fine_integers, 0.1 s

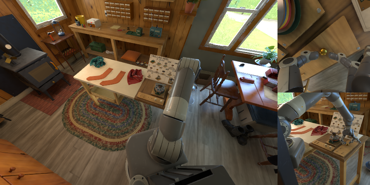R 552 -419 21, 0 0 -100, 20 -98 0, 28, tips 0 -27 158, 30 124 157, 0 24 160, -30 125 157. Base. Camera 12 137 895, 59 -16 -79, -26 -97 0
55154,-41927,2072,-31214,-3211,67,2756,0,-2654,15755,3034,12418,15717,0,2432,16014,-3034,12465,15696,0,0,0

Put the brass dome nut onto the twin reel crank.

55164,-41939,1255,-31232,-3198,29,2827,0,-2679,15758,3034,12398,15768,0,2486,15948,-3034,12431,15768,6,-2,2
